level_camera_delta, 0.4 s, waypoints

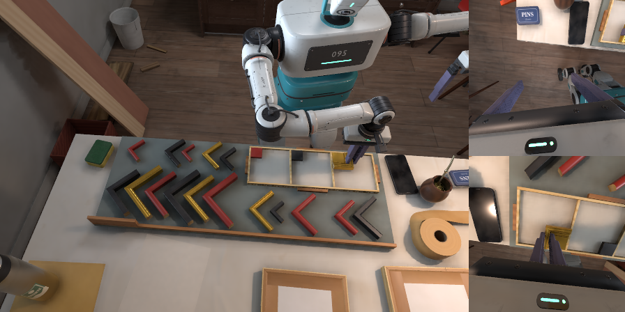R 397 924 556, 1 100 0, -100 1 8, 12. L 706 764 705, 0 100 0, -99 0 -17, 128. Base. Camera 975, -1 85 53, 100 1 0

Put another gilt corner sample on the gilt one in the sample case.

R499500500500500500513 L500500500
